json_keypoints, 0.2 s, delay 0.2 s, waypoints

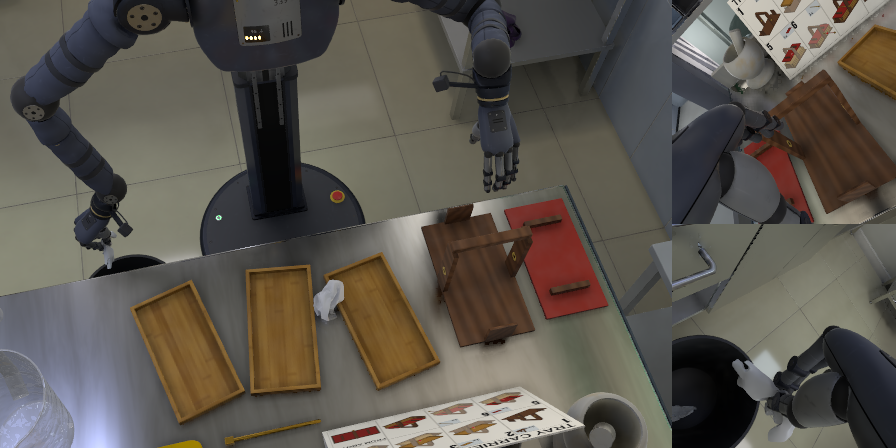R 165 -480 650, -11 11 -99, 31 -94 -14, 0, tips 16 39 125, 22 50 126, 8 48 126, -13 47 121, -28 49 109. L 394 378 1104, 0 0 -100, -100 0 0, 96, tips 15 12 123, 21 -106 124, 4 -106 125, -13 -107 122, -28 -104 102. Base. Camera 1168 -112 2396, -47 11 -87, 21 98 1
{"right": {"points": [177.1, -493.3, 768.8, 161.4, -471.0, 651.5, 167.7, -489.8, 648.8], "thumb": [15.9, 38.9, 125.1], "index": [21.9, 50.0, 125.6], "middle": [7.9, 48.2, 126.2], "ring": [-12.9, 47.0, 121.5], "little": [-28.0, 48.5, 109.2]}, "left": {"points": [393.7, 378.2, 1224.4, 335.7, 378.2, 1104.4, 451.7, 378.2, 1104.5], "thumb": [15.0, 12.0, 123.1], "index": [21.1, -105.7, 124.2], "middle": [4.0, -106.2, 125.3], "ring": [-12.6, -106.9, 121.5], "little": [-28.2, -104.4, 102.2]}, "base": [0.0, 0.0, 0.000]}

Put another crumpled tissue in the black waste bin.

{"right": {"points": [170.2, -496.5, 683.9, 156.0, -474.4, 566.4, 161.2, -494.0, 563.9], "thumb": [19.5, 75.1, 106.6], "index": [18.5, 29.2, 115.3], "middle": [4.7, 37.5, 119.9], "ring": [-12.8, 47.7, 121.5], "little": [-27.9, 49.3, 109.2]}, "left": {"points": [393.9, 379.6, 1223.0, 335.9, 379.6, 1103.0, 451.9, 379.6, 1102.9]}}
